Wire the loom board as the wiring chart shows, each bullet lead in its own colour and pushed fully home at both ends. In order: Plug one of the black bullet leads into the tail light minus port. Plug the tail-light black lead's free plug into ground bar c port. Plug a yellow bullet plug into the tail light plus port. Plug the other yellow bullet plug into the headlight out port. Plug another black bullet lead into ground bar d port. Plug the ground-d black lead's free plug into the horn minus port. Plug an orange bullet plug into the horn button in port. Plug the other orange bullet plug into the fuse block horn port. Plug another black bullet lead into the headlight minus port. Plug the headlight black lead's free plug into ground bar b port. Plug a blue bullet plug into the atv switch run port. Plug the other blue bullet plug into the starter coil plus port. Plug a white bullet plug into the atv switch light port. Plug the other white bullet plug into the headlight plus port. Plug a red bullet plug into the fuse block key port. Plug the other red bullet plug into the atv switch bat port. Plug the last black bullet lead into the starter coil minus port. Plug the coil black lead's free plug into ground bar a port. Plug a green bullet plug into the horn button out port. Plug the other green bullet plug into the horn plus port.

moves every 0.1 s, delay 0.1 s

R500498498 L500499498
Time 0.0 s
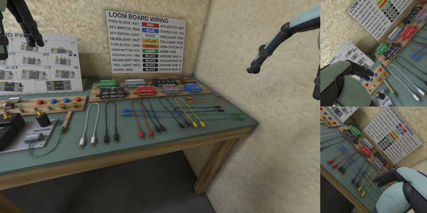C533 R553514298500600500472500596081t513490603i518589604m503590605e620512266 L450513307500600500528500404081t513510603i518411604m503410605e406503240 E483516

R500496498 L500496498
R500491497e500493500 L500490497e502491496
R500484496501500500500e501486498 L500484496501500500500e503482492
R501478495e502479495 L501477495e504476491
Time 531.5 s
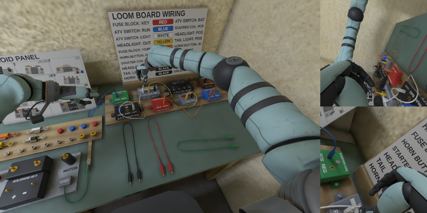C548 R483606391496600499429498570012t513522605i513557605m505537562e555551325 L445589336524588541408534479010t514477590i515444592m505464562e383573251 E484543

L491494522492486495500
L492495519491486495500
L494496516491486495500
L495496513491486495500
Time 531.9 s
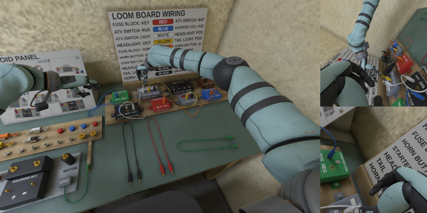C548 R483606390496600498429498570012t513522605i513557605m505537562e556551325 L441587346523591533419537455010t514477590i515444592m505464562e385569256 E484543

L497496509491486496500
L500498504492488497500
L511502492494497501500
L523506481495507505500
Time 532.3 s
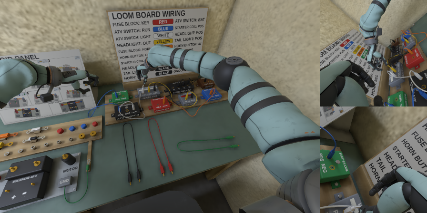C548 R483606390495600498429498570012t513522605i513557605m505537562e555551325 L439587350523594525432534435010t514477590i515444592m505464562e385565259 E484543

L532509473496510506500
L536511469497509505500
L537512467498508505500
L538513467498507504500
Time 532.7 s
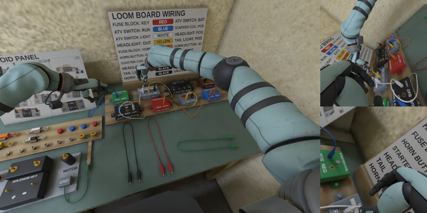C548 R483606390495600498429498570012t513522605i513557605m505537562e555551325 L451591340518597517423525441010t514477590i515444592m505464562e386564259 E484543

L538514468497506503500
L537514468497506503500
L536514468498506503500
L537514468498506503500
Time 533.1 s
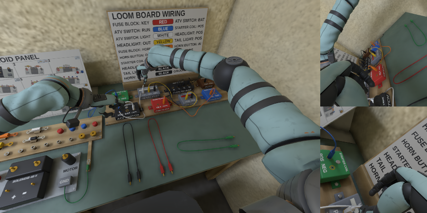C548 R483606390495600498429498570012t513522605i513557605m505537562e555551325 L467598326514598512417518448010t514477590i515444592m505464562e387566261 E484543

L536514468498506503500
L536515468498506503500
L536516468498506503500
L536517469498506504500
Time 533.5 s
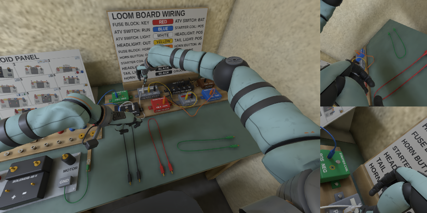C548 R483606390495600498429498570012t513522605i513557605m505537562e555551325 L483605312510599509412513455010t514477590i515444592m505464562e392569266 E484543

L535519469497506504500
L535520469497506504500
L534521470498507504500e529520513
L532523472498507504500e530521510
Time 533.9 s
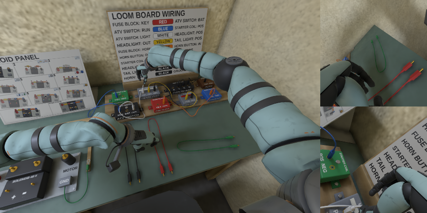C548 R483606390495600498429498570012t513522605i513557605m505537562e555551325 L498614299504600504407506463010t514477590i515444592m505464562e403576273 E484543

L525526477498506503500e525521505
L518525483498504502500
L509515490
hold
